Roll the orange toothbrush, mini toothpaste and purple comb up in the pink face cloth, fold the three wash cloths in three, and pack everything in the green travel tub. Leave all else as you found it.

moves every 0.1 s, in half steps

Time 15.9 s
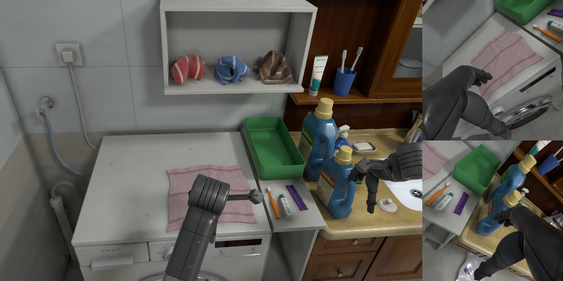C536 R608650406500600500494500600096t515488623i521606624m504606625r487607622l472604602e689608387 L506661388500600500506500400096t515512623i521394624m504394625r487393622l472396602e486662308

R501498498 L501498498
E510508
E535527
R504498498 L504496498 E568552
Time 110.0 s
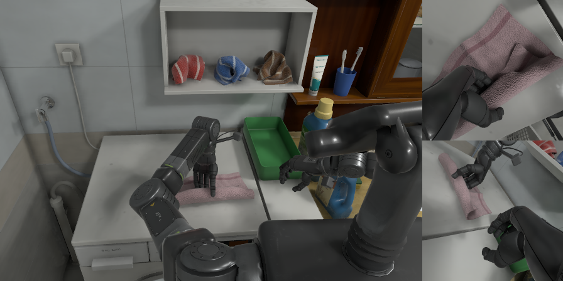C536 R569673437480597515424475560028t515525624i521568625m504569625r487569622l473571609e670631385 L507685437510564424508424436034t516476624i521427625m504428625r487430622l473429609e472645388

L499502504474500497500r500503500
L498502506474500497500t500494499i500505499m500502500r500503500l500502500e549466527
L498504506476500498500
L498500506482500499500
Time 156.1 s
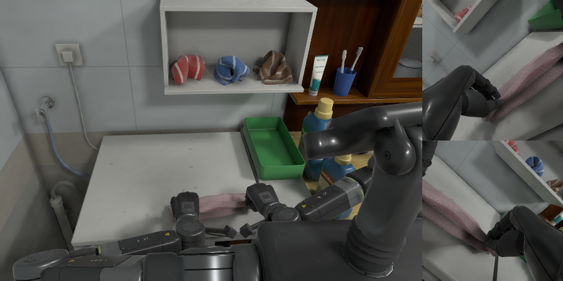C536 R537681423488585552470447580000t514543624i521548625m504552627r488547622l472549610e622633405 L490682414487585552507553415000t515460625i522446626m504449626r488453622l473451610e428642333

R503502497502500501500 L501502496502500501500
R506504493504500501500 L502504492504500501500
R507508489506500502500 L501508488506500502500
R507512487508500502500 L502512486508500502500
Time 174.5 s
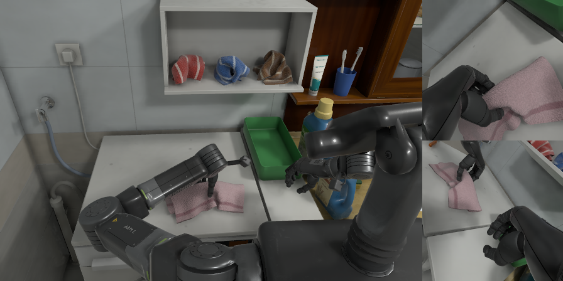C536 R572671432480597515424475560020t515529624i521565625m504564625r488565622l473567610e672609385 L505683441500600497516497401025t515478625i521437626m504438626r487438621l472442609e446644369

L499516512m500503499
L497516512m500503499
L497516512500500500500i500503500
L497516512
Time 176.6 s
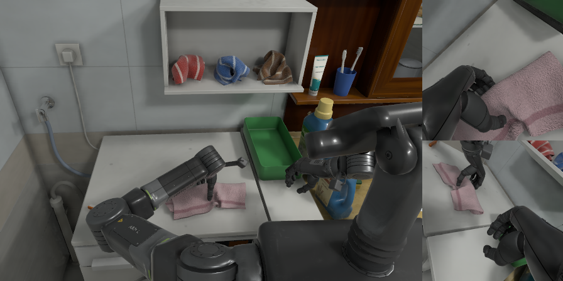C536 R572671432480597515424475560020t515529624i521564625m504564625r488565622l473567610e672609385 L504690446500600495516495401058t515492624i521418625m504419626r487418621l472416609e449647370

Lt500501500l500499500
Lt500499500
Lt500497500
Lt500497501
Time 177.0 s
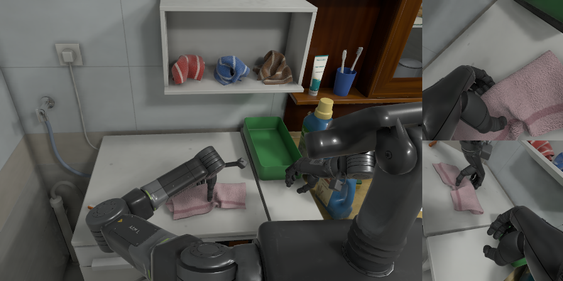C536 R572671432480597515424475560020t515529624i521565625m504564625r488565622l473567610e672609385 L504690446500600495516495401059t515493624i521418625m504419626r487418621l472415609e449647370

Lt500496501
Lt500496501
Lt500496500
Lt500496500
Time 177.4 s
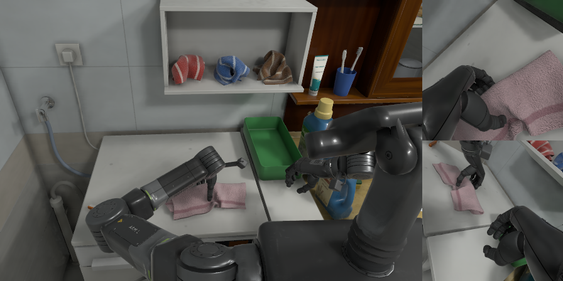C536 R572671432480597515424475560020t515529624i521565625m504564625r488565622l473567610e672609385 L504690446500600495516495401057t515490625i521418625m504419626r487418621l472415609e449647370

hold
Lt499497500
Lt499497500
hold
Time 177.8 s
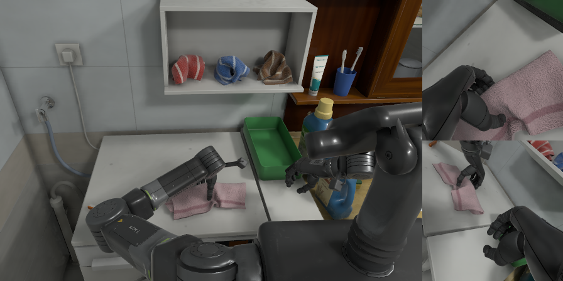C536 R572671432480597515424475560020t515529624i521565625m504564625r488565622l473567610e672609385 L504690446500600495516495401055t515488624i521418625m504419626r487418621l472415609e449647370

hold
hold
Lt500498500
L499496498
L499488498502500501500
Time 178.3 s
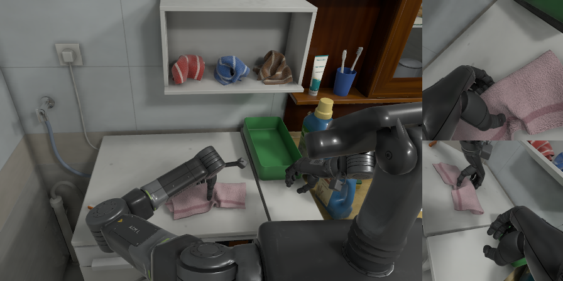C536 R572671432480597515424475560020t515529624i521565625m504564625r488565622l473567610e672609385 L504690446500600495516495401054t515487624i521418625m504419626r487418621l472415609e449647370

L501476498504500501500
L501462498504500501500t500499500
L497454495506500502500t500501500
L492452492506500500500t500502500
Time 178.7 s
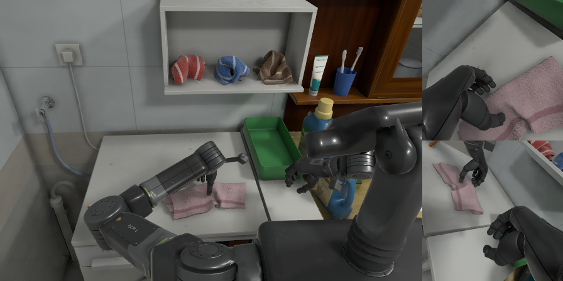C536 R572671432480597515424475560020t515529624i521565625m504564625r488565622l473567610e672609385 L504683446500600498516498401053t515486624i521418625m504419626r487418621l472415609e448645370

L485458488506502500500
L475464485504504501500
L468470481502506501500
L464472478502506501500
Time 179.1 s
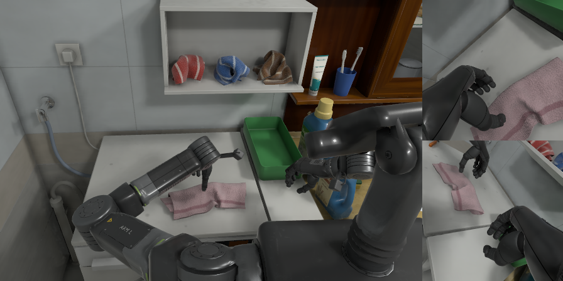C536 R572671432480597515424475560020t515529624i521564625m504564625r488565622l473567610e672609385 L499676443499600501514501401055t515488624i521418625m504419626r487418621l472415609e443641367

L461474475504506501500e462476461
L459478473504506501500
L459478475502506499500
L461478475502506499500
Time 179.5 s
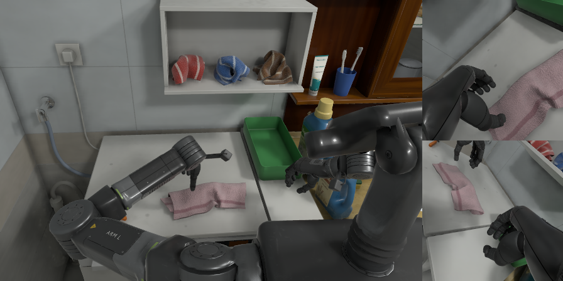C536 R572671432480597515424475560020t515529624i521564625m504564625r488565622l473567610e672609385 L490671438499600504509504400055t515488624i521418625m504419626r487418621l472415609e436637358

L466480479502506501500
L475486483
L486490490500502500500
hold
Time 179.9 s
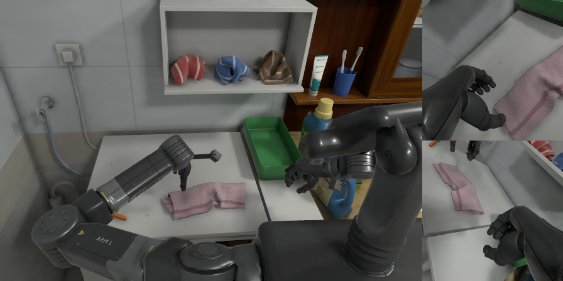C536 R572671432480597515424475560020t515529624i521565625m504564625r488565622l473567610e672609385 L485668435499600504506504400055t515488624i521418625m504419626r487418621l472415609e432634352

L501496498
hold
hold
R494500498500502500500 L501500496t500495500i500505500m500506499r500505500l500506500
R484502498499506498500 L500504492t500489500i500511500m500511499r500511500l500512500
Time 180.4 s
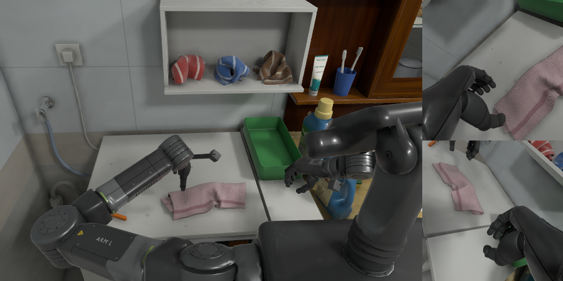C536 R571671432481597515424475561020t515529624i521564625m504564625r488565622l473567610e671609385 L485668434499600504506504400050t515486624i521420625m504421625r487420621l472419609e432634352

R468504496497514497500 L499510487500498500500t500488500i500512500m500513500r500512500l500513500
R455504497495522497500 L498514483500496500500t500489500i500512500m500512500r500512500l500512500
R447506497495526497500 L497516481500494500500t500491500i500505500m500505500r500505500l500505500
R443506496495526495500 L499518479500494500500t500497500i500505500m500504500r500505500l500504500
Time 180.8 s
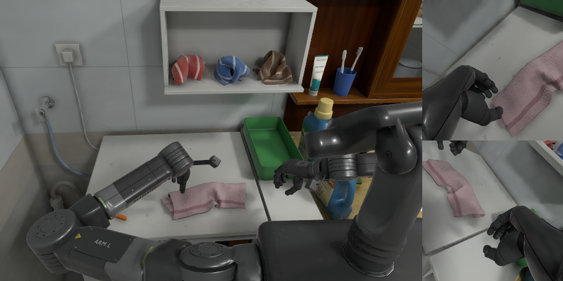C536 R562672432486598514434480573020t515529624i521565625m504564625r488565622l473567610e663613392 L484672431499600504509504401025t515473625i521432625m504434625r487433621l472431609e431634349

R439508495495528495500e423512548 L499520479500496500500t500497500i500503500
R441508495495528495500e418508545 L499520479500496500500t501497499i500503500m500502500
R441508495495528497500e415506540 L499520479500494500500t500498500
R443510498495526497500 L499520479500494500500
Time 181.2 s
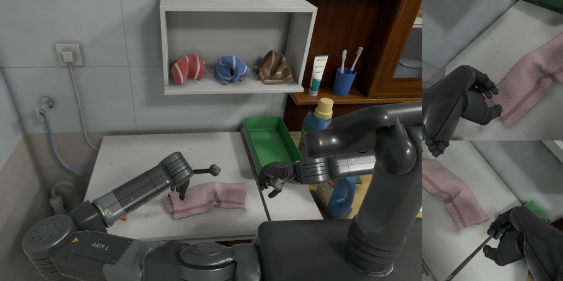C536 R551674431491599512448485584020t515529624i521565625m504564625r488565622l473567610e646615401 L484676428499600504512504401020t515470624i521435625m504436625r487435621l472433609e430635346

R442512500495524497500 L501520480499496502500
R444516500493522496500 L501520482500496500500
R448518501493518496500 L500522484498496499500
R448520501493516496500 L502522486
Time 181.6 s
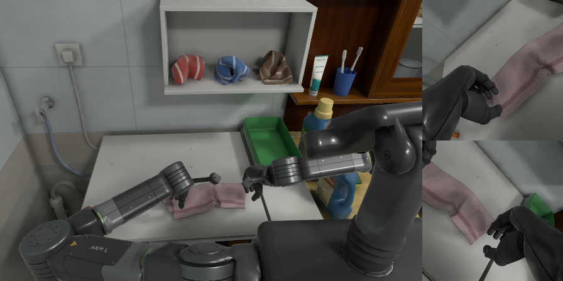C536 R537679431497600508463492592020t515529624i521565625m504564625r488565622l473567610e629618406 L483682424499600504516504401020t515471625i521436625m504436625r487435621l472433609e429636344

R451522504494516498500e428512508 L503522488
R458528504494516498500 L504524486
R468532502496512499500 L501522488
R479534501 L503520490
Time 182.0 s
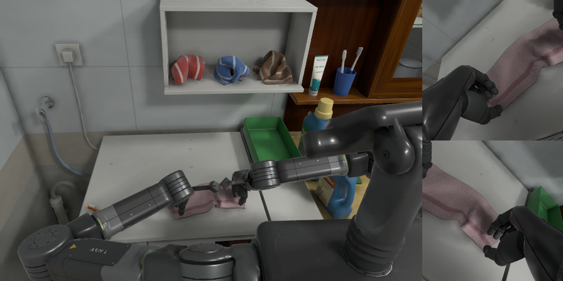C536 R529685432499600504472496596020t515529624i521565625m504564625r488565622l473567610e616622407 L483687421499600503516503401020t515471625i521436625m504436625r487435621l472433609e429637342

R492528500 L502514494
R499518498 L503508497
L503502497
R502500499
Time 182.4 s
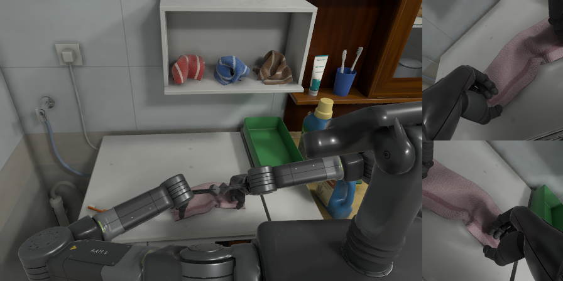C536 R528689432498600504472496596020t515529624i521565625m504564625r488565622l473567610e614625407 L483689421499600503516503401020t515471625i521436625m504436625r487435621l472433609e429638341

L501498498
R502498499
hold
hold
L504496499
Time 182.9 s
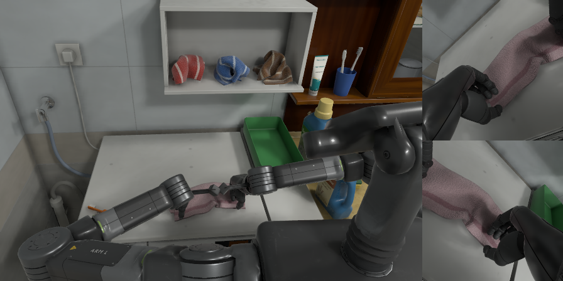C536 R528689432498600504472496596020t515529624i521565625m504564625r488565622l473567610e614625407 L483689421499600503516503401020t515471625i521436625m504436625r487435621l472433609e429638341

R504496499
hold
hold
hold
R502504499 L502502499
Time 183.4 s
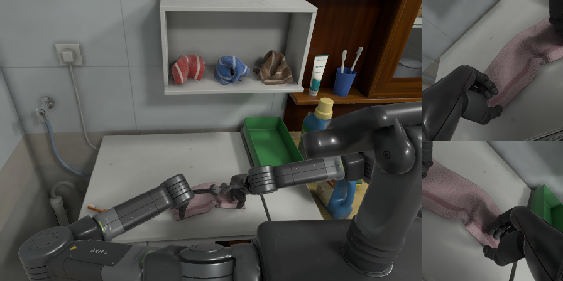C536 R528689432498600504472496596020t515529624i521564625m504564625r488565622l473567610e614625407 L483689421499600503516503401020t515471625i521436625m504436625r487435621l472433609e429638342

R502508499 L502508499
R501510498 L502510499
R501510498 L502510499
R502510499 L502510499
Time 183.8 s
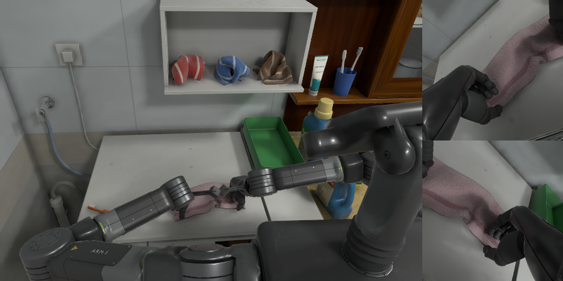C536 R528691432498600504472496596020t515529624i521565625m504564625r488565622l473567610e614627407 L483691421499600504516504401019t515471625i521436625m504436625r487435621l472433609e429639342

R502508499 L503512497
R502506499
Rm500501500r500498500l500499500 Li499499500m501499501
Rt501505499i500498500m500499500r500495500l500495500
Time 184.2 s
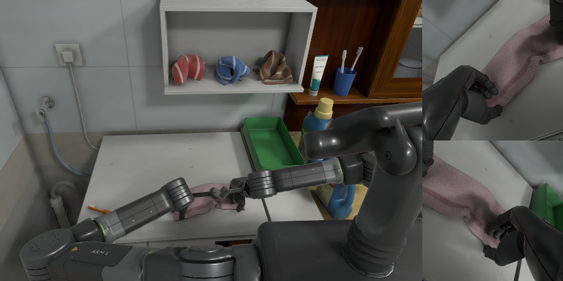C536 R528692432498600504472495596020t515529624i521565625m504564625r488565622l473567610e614627406 L483691421499600505516505401019t515471625i521437625m504436625r487435621l472433609e429639341

Rt501509498i500496499m500498500 Li500498501
Rt501510498i500495499 Li500498501m500498501
Rr500498500
Rt500501500l500499500
